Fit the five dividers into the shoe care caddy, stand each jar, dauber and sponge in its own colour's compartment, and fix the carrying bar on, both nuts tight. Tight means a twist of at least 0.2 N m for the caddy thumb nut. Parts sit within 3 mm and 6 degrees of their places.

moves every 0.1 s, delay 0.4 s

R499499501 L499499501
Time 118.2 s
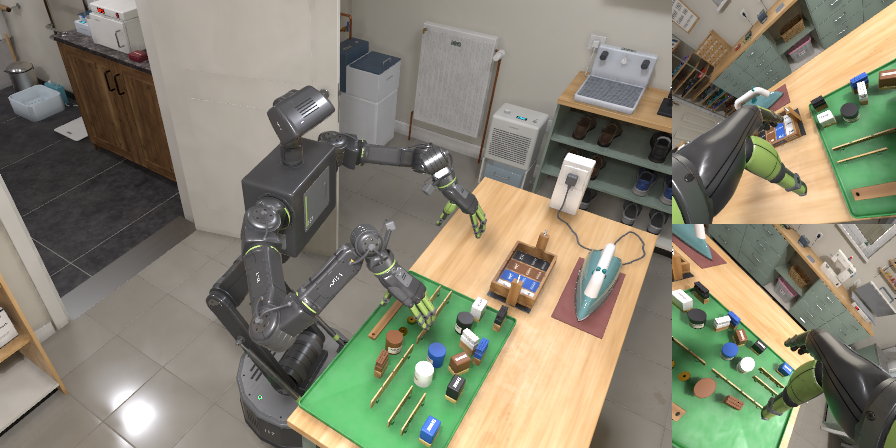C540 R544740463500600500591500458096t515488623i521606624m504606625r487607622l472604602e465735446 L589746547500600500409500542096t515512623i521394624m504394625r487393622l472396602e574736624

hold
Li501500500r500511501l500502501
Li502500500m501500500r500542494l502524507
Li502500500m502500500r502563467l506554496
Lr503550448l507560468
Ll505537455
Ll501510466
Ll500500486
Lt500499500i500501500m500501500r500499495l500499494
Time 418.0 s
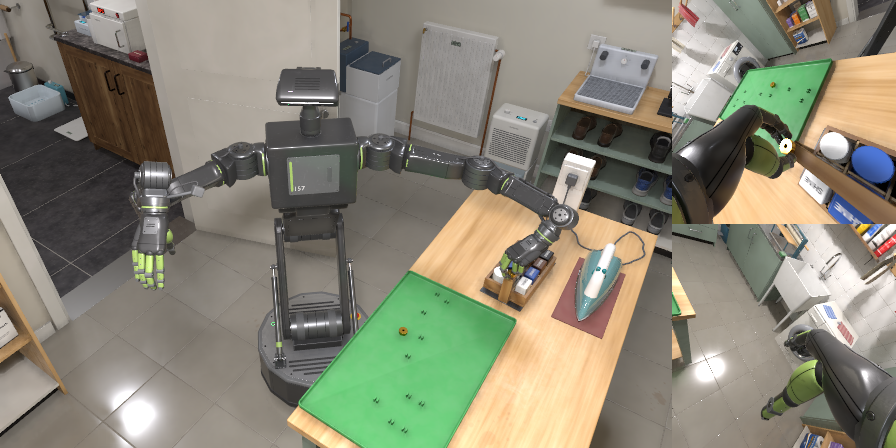C540 R398722479500600500497500400096t515488623i521606624m504606625r487607622l472604602e368725550 L632777535499600499593501538024t516472624i524432626m506434626r490458556l478459552e611729599

L498498501500452501500t499502501r500503504l501503504
L498498500500457501500i500501500r500501505l501502503e498495531
L498499500500460501500t500501500r500500504l501501503
L498499500500461500500r500499503
L498498501500462500500r500500502l500500502
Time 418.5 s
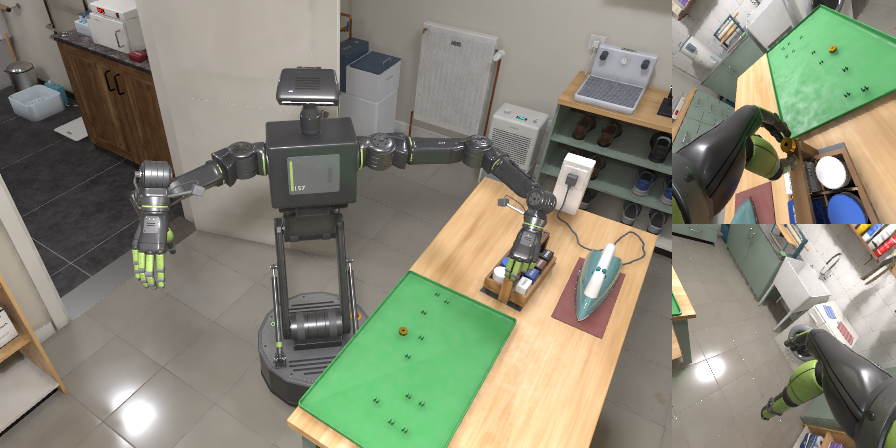C540 R398722480500600500497500400096t515488623i521606624m504606625r487607622l472604602e368725550 L632777535499600501529500596030t515475624i524430626m506430626r490460560l478460555e613725627

L498498501500462501500r500500502
L499498500500460501500l500500501
L499499500500457500500l500499501
L499499500500454500500
L500499500501450501500e503509465
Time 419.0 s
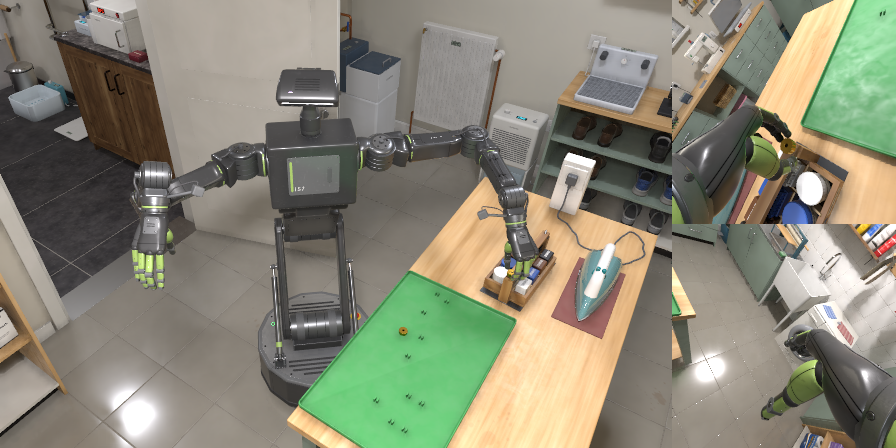C540 R398722479500600500497500400096t515488623i521606624m504606625r487607622l472604602e368725550 L631777535498600500457499590031t515476624i524430626m506430626r490460565l479462558e612724633

L500499500501447501500
L499500500501445501500
L498501501502445501500
L499500501502445501500e492500448
L498499501502454501500
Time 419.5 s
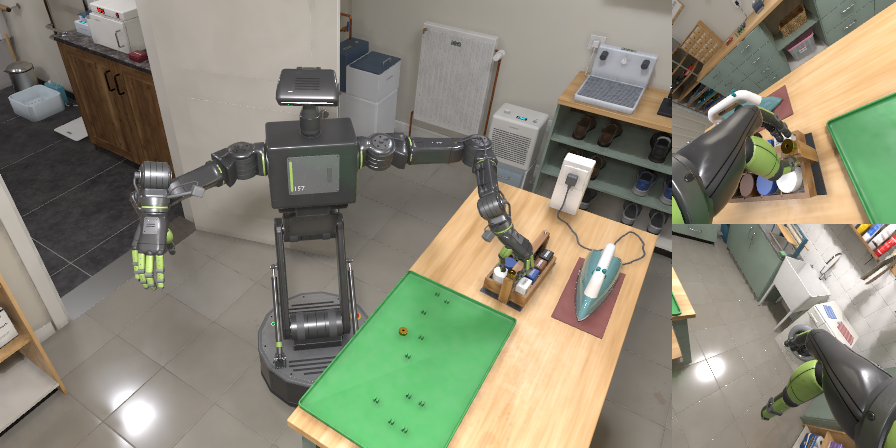C540 R398722479500600500497500400096t515488623i521606624m504606625r487607622l472604602e368725550 L631777535498600499403499522031t515476624i524430626m506430626r490460566l478461559e613728619

L499496501502475500500
hold
hold
hold
L499499501500499500500t500496501i500506500m500506500
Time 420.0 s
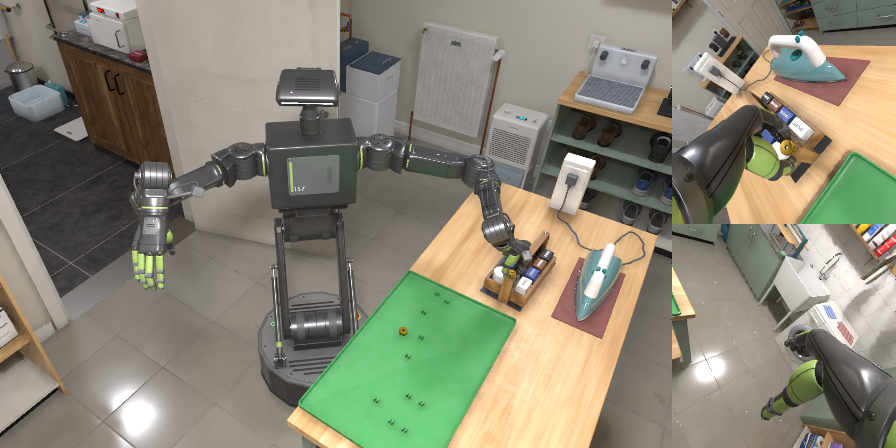C540 R397722479500600500497500400096t515488623i521606624m504606625r487607622l472604602e368725550 L631777534499600499418499442031t515476624i524431626m506430626r490460566l478461559e610730597

L499499500t500496501
L499499500499502500500t500495500i500506500m500506500
L500499501499509500500t500494499i500505499m500505499
L500499501499527500500i499503499m500502499
L500498501499545499500t500491497i499505498m500503498r500500498l500500498
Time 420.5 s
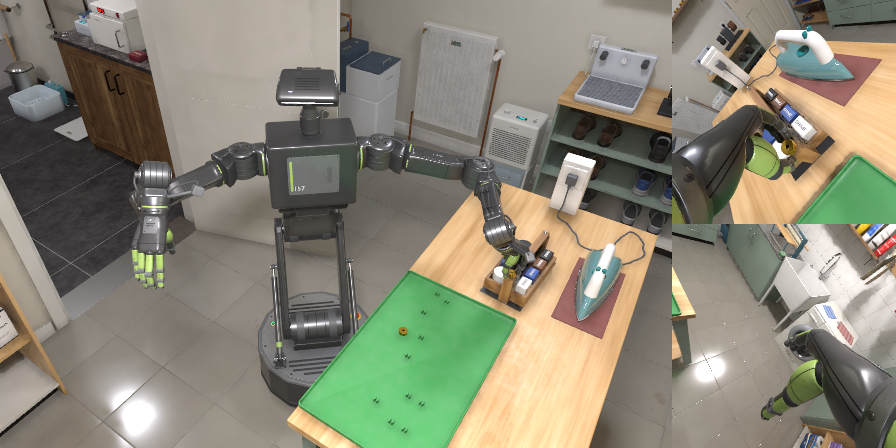C540 R397722479500600500497500400096t515488623i521606624m504606625r487607622l472604602e368725550 L631777535499600500419499441026t515474625i524434626m506433626r490460566l478461559e610730597

L499498502499553499500t501487496i499507498m500505498r500500497l501500497
L500498502499554499500t501486496m500505498r500500497
L500497502499555499500t500487496i499508498m500505498r500500497l501499498
L500497502499554499500r500500497l501500498
L500497502499549499500r500500497l500500498
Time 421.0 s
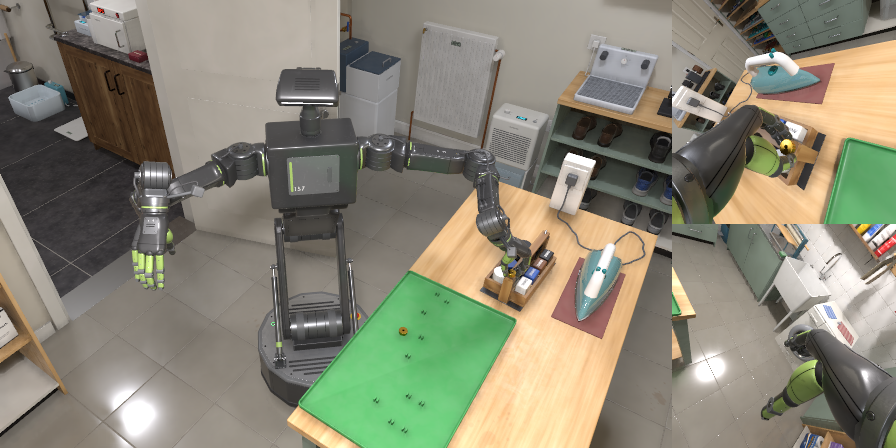C540 R398722479500600500497500400096t515488623i521606624m504606625r487607622l472604602e368725550 L631777534499600499401499487019t516470624i524436625m506437625r490460565l478461558e612729606

L500497502499544500500r500500497l500500498
L500497502499541500500
L500497501498539500500t498489497m500506498r500499497l500499498
L500497501498538500500
L501497502499538500500
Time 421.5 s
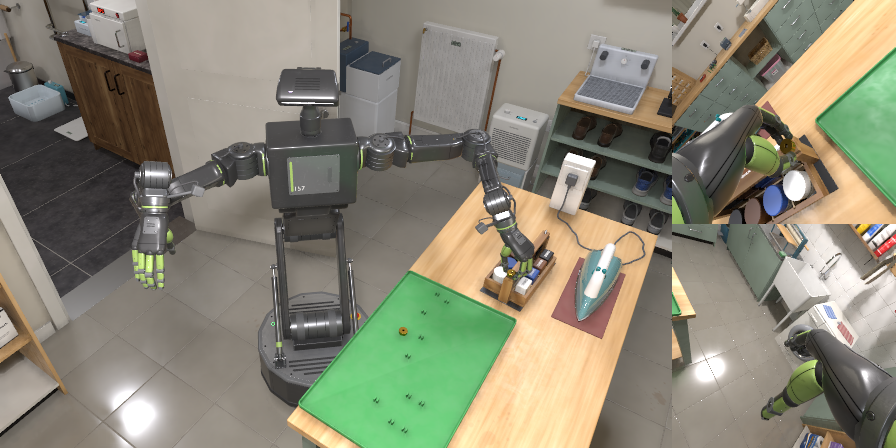C540 R398722479500600500497500400096t515488623i521606624m504606625r487607622l472604602e368725550 L631778535499600501434499576018t517469624i525436626m506437625r490460560l479460555e613725630

L501497501499538500500i498509497r500499499l500499499
L500497501499539500500
L500497501499543500500
L500497501499548500500r499499499l500500499
L500498501499552500500
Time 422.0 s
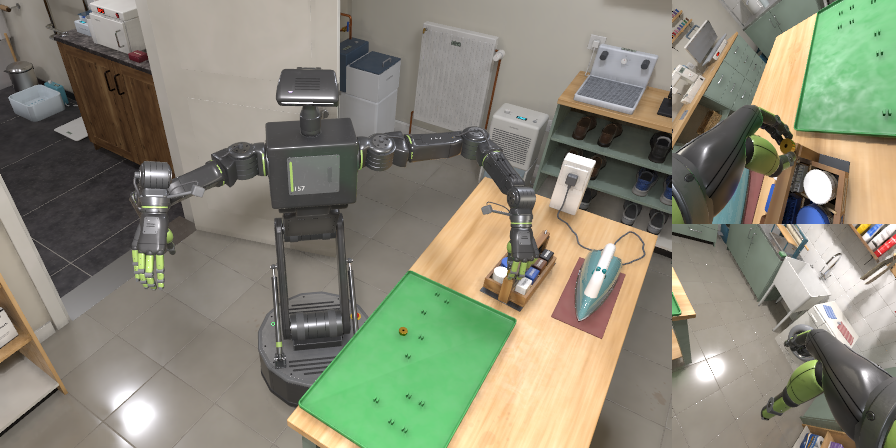C540 R398722479500600500497500400096t515488623i521606624m504606625r487607622l472604602e368725550 L631778535499600500503500600018t516469624i525436626m506436625r490459557l479459552e612724632

L500498500500554500500e492502432
L499498501500544500500
L499497501500526500500i499508498r500499500
L499498501500512500500t499495499i499504499m500503499
L499498502501505500500t499500500i500499500m500499500r500501500
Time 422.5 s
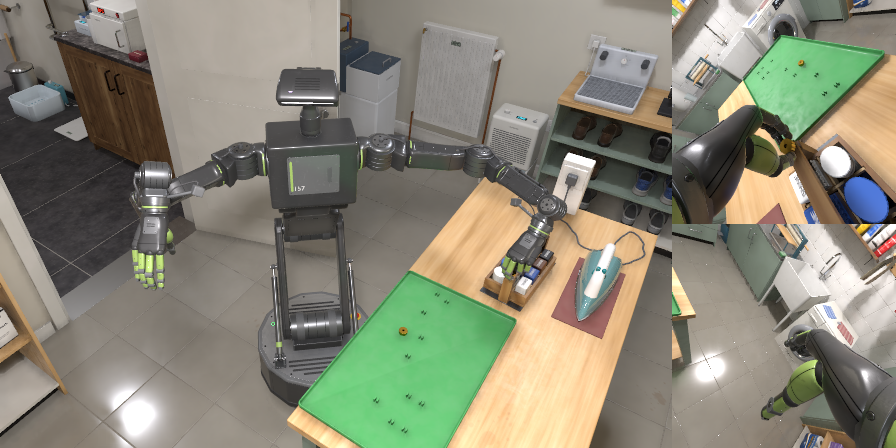C540 R398722479500600500497500400096t515488623i521606624m504606625r487607622l472604602e368725550 L631778535499600499580501560018t516469624i524436625m506436625r490458556l478458551e613729613

L499498502501497500500t500502500i500498500m500497500r500501500
L499498501501487500500t500504500i500496500m500496500
L499498501501473501500t500505500i500495500m500495500r500501502l500501502
L499498502501457501500i499496500r500501503l501502505
L499497503500449500500t500503500i499499500r500501507l500501504
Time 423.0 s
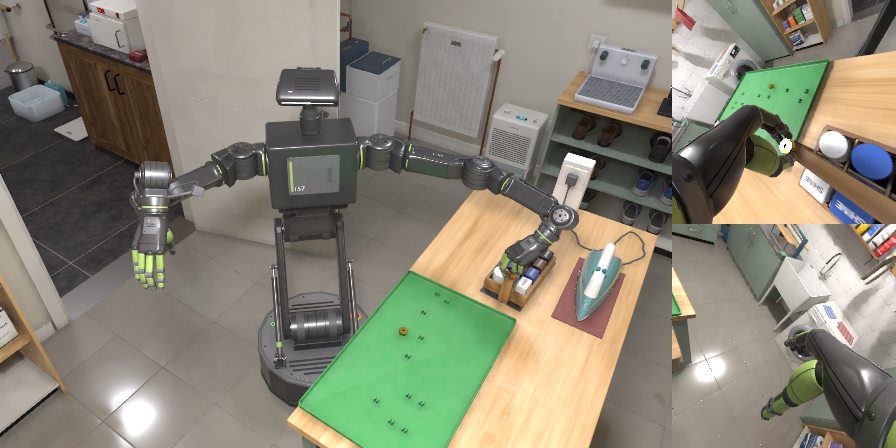C540 R398722479500600500497500400096t515488623i521606624m504606625r487607622l472604602e368725550 L632777535499600499595501531021t515470624i524434626m506435626r490458556l478458551e610728596

L499497503500449500500
L498498501500452501500r500500504l500500502
L498498500499456501500r500500502
L498499500500460501500r500500502l501500502
L498499500500462501500r500500502
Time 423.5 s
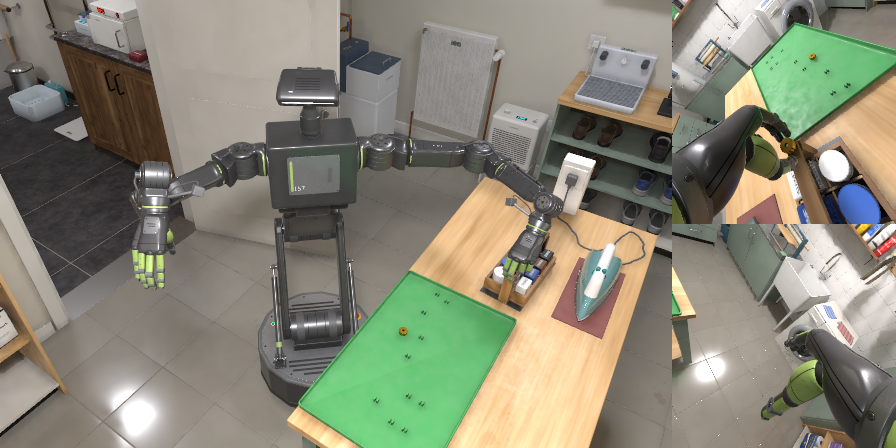C540 R398722480500600500497500400096t515488623i521606624m504606625r487607622l472604602e368725550 L632777535500600501555500584031t515475624i524430626m506430626r490460561l478460555e613727617

L498498501500462500500l500500502e500500509
L499498501500462500500
L499498501500460501500l500500501
L499499500500458501500
L499500500501455500500
